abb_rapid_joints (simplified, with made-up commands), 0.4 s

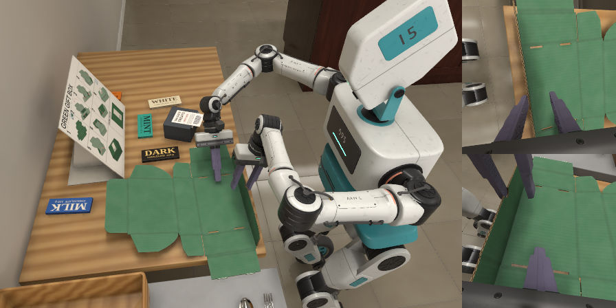R joints 87 53 -100 94 -60 58 -64, 481 -149 19, -1 58 -81, 100 4 1, 0. L joints 98 4 -92 99 -97 88 7, 417 -53 79, 25 1 -97, 97 4 25, 44. Torso joints 278. Base. Camera 622 712 1018, -15 -69 -71, -98 17 4
T_ROB_R: MoveAbsJ [87.5,53.1,-99.8,93.7,-60.1,58.2,-63.9], v10, fine, tool0;
T_ROB_R: g_MoveTo 0.0;
T_ROB_L: MoveAbsJ [97.7,4.5,-92.5,99.3,-96.8,88.5,7.3], v10, fine, tool0;
T_ROB_L: g_MoveTo 44.4;
Set_torso [277.6];
Set_base [0.0,0.0,0.0];

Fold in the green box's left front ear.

T_ROB_R: MoveAbsJ [86.7,52.4,-100.5,93.1,-60.8,57.8,-63.9], v30, fine, tool0;
T_ROB_L: MoveAbsJ [92.5,27.7,-84.8,120.9,-90.9,81.0,4.0], v300, fine, tool0;
T_ROB_L: g_MoveTo 4.6;
Set_torso [276.8];
